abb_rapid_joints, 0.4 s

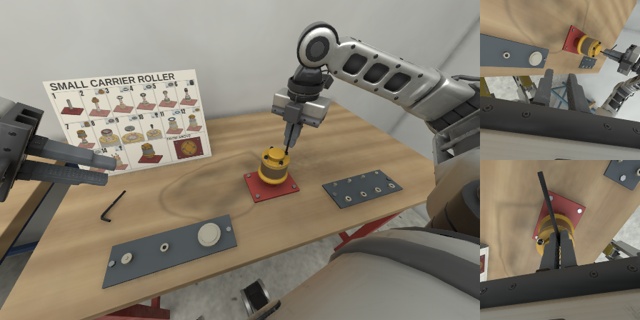R joints 78 72 -62 121 96 -107 113, 355 -307 161, 0 0 -100, -90 -43 0, 4. L joints 98 60 -80 123 122 -61 -118, 353 78 240, 1 -71 -71, 0 -71 71, 23. Torso joints 365. Base. Camera 113 -37 422, 64 -32 -70, -45 -89 0
T_ROB_R: MoveAbsJ [78.2,72.1,-61.7,120.6,95.8,-106.8,112.9], vmax, fine, tool0;
T_ROB_R: g_MoveTo 4.3;
T_ROB_L: MoveAbsJ [97.9,60.2,-80.1,123.2,122.2,-61.0,-118.1], vmax, fine, tool0;
T_ROB_L: g_MoveTo 22.5;
Set_torso [365.1];
Set_base [0.0,0.0,0.0];

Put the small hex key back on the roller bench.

T_ROB_R: MoveAbsJ [84.5,69.8,-64.1,119.2,98.9,-110.1,109.8], vmax, fine, tool0;
T_ROB_R: g_MoveTo 0.0;
T_ROB_L: MoveAbsJ [98.2,55.0,-81.1,123.2,118.8,-58.2,-113.1], vmax, fine, tool0;
